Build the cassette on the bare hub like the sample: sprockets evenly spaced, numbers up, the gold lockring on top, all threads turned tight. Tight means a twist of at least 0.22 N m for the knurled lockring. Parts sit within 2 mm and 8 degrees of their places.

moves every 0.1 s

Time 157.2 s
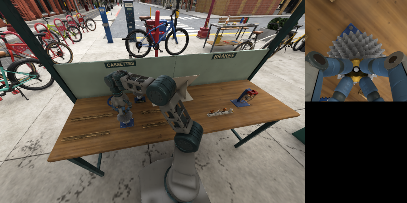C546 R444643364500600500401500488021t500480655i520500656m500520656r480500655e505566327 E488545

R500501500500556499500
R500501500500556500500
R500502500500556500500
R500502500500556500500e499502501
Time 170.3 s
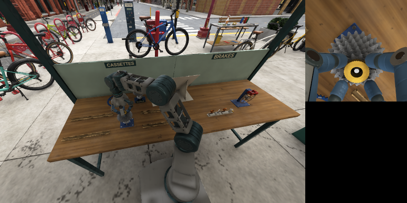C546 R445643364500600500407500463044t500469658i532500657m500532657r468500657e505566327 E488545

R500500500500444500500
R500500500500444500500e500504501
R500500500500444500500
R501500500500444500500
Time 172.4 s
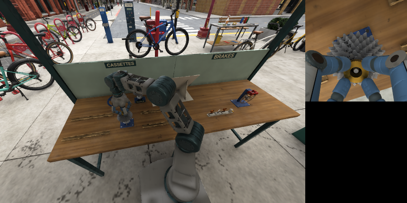C546 R444643364500600500554500416028t500477657i524500657m500524656r476500657e505567327 E488545

R500501500500530500500e502504500
R501502500500544500500t500503499i496500498m500495498r505500498
R501502500500552500500t500504499i496500498m500494498r506500498
R500502500500556499500t500504498i495500497m500493497r507500497
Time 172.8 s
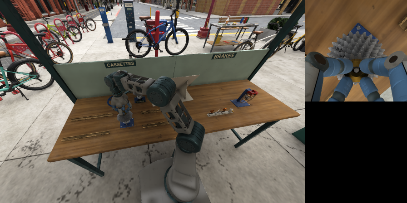C546 R444643364500600500510500400022t500480656i521500655m500521656r479500656e506567327 E488545

R500502500500556500500t500505498i493500497m500492497r508500497
R500502500500556500500t500506498i492500497m500490496r509500496
R500502500500557500500t500507497i491500496m500489495r511500495
R500502500499557499500
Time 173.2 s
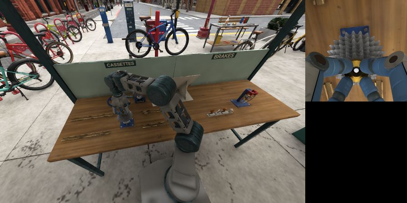C546 R444643364499600500435500424022t500480656i520500655m500521656r479500656e506566327 E488545

R500502500499557500500
R500502500500556500500e499502501
R500502500500556500500
R500502500500557500500
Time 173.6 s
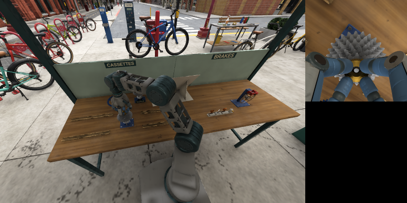C546 R445643364500600500400500505022t500480656i520500655m500521656r479500656e505566327 E488545

R500502501500557500500
R500502501500556500500
R500502501500556500500
R500502501500557500500
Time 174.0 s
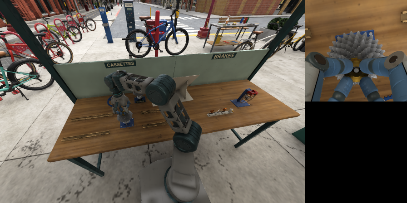C546 R445643364500600500435500576022t500480656i520500655m500521656r480500656e505565327 E488545

R500502501500557500500
R500502501500557500500e500502501
R500502501500557500500
R500502501500557500500
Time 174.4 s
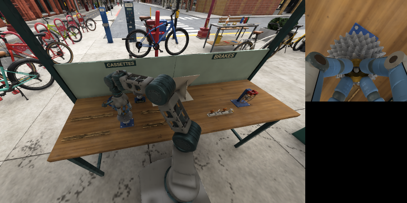C546 R444643364500600500511500599022t500480656i520500655m500521656r480500656e505565327 E488545

R500502501500557500500
R501502501500556500500
R501502501501556500500
R501502501500557500500
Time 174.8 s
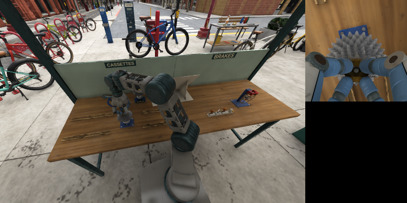C546 R444643364500600500580500560022t500480656i520500655m500521656r480500656e504563326 E488545

R501502501500556500500e500501501
R501502500500548499500
R501502500500538499500
R501502500500523500500
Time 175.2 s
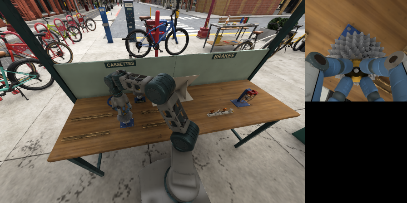C546 R444643364500600500600500496022t500480656i520500655m500521656r479500656e504563327 E488545

hold
hold
R501502500500500499500
hold
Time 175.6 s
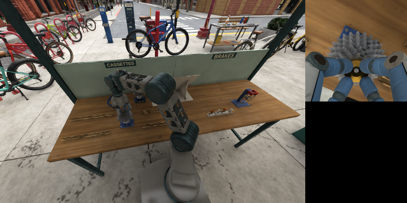C546 R444643364500600500599500488022t500480656i520500655m500521656r480500656e504563326 E488545

hold
Rt500505497i492500496m500491495r509500495
Rt500499500i500500499m500498499r501500499
Rt500491501i508500501m500507501r492500501
R501502500t500488502i511500502m500510502r489500502
Rt500487502m500512502r489500502
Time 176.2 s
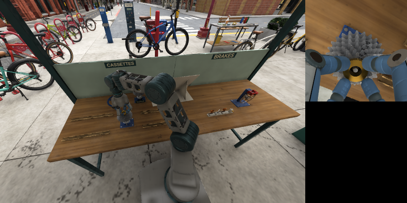C546 R445643364500600500599500488036t500472657i528500656m500527657r473500657e504563326 E488545

Rt500490501m500507501
Rt500498500
Rt500501500r499500500
R500500500500492500500
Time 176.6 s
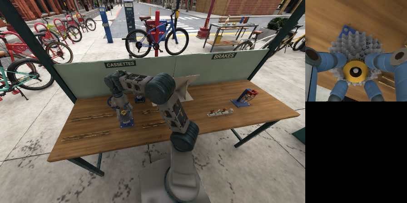C546 R445644364500600500599500488046t500467657i531500657m500532657r468500657e504563326 E488545

R500500500500477500500
R500500500500462500500t500501500
R500500500500451500500
R500500500500446500500
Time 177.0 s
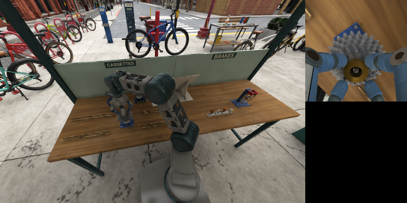C546 R445644364500600500589500546044t500468657i531500657m500532657r468500657e504563326 E488545

R500500500500444500500
R500500500500443500500e502505501
R500500500499443500500
R501500500499443500500
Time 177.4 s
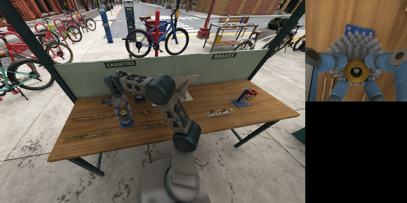C546 R445644364500600500536500593044t500469657i531500657m500532657r468500657e505565327 E488545

R500500501500444500500
R500500500500444500500
R500500500500443500500
R500500500500443500500
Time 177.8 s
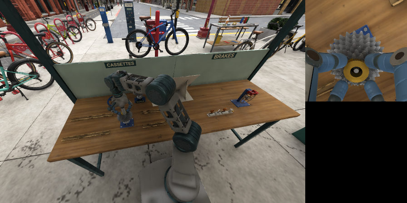C546 R445644364500600500447500585044t500469657i531500657m500532657r468500657e505565327 E488545

R500500500500444500500
R500500500500444500500
R500500500500443500500e501504501
R500501500500443500500
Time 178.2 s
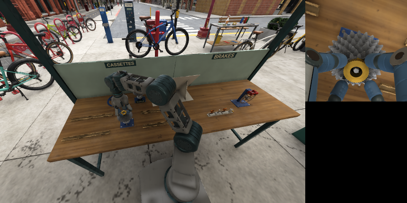C546 R445644364500600500402500518044t500469657i531500657m500532657r468500657e505566327 E488545

R500500500500443500500
R500500500500443500500
R500500500500444500500
R500500500500444500500
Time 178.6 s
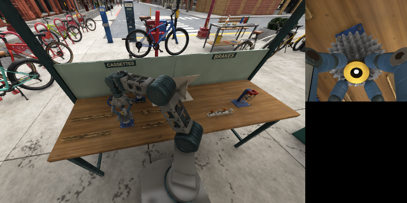C546 R445644364500600500420499440044t500469657i531500657m500532657r468500657e506566327 E488545

R500500500500444500500
R500500500500443500500e500504501
R500500500500443500500
R501500500500444500500
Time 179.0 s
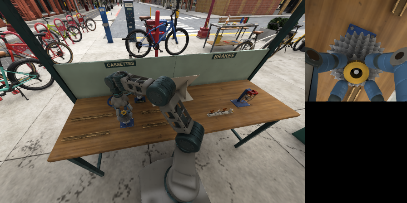C546 R444644364500600499490499401044t500469657i531500657m500532657r468500657e505567327 E488545

R500500499500444500500
R500500499500448500500
R500500500500456500500
R500500501500470501500
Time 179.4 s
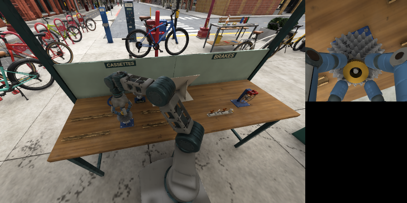C546 R444644364500600500556499417044t500469657i531500657m500532657r468500657e505567327 E488545

R500500500500486501500
R501500500
hold
Rt500505500i496500500m500495500r505500500
hold
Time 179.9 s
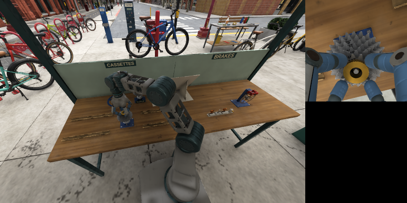C546 R445644364500600500562500421044t500469657i531500657m500532657r468500657e506567327 E488545

Rt500505500i496500500
Rt500500499i496500500m500495500r505500500
Rt500499500i496500500m500499500r499500500
Rt500505498i494500498m500493497r507500497
Rt500507498i493500497m500492496r508500496
hold
